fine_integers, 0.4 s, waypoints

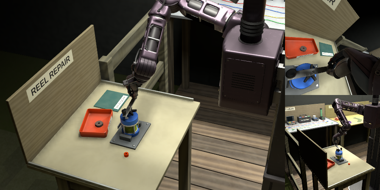R 473 -53 157, 0 1 -100, 76 -65 -1, 8, tips 12 29 104, 20 51 106, 4 48 104, -9 36 47, -18 35 43. Base. Camera -99 1067 1075, 35 -73 -59, -92 -39 -6
47330,-5304,15662,-28502,-13062,-18,824,1235,2873,10444,2036,5097,10555,448,4817,10434,-867,3593,4683,-1835,3502,4268,0,0,0

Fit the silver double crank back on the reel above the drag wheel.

47401,-5296,15309,-28495,-13062,-39,0,1502,4358,9941,1808,4032,10157,455,4544,10338,-899,3529,4734,-1800,3504,4260,15,-2,-2
